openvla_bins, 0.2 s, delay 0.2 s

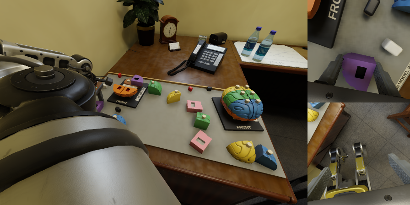R 307 136 45, 0 71 71, 58 57 -58, 110. L -263 12 616, 0 71 71, -19 69 -69, 57. Base. Head 54 45. Camera 1231, 0 -71 -71

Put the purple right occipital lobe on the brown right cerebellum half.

128 128 128 128 128 128 255 132 107 116 128 129 129 110 128 128 128 128 128
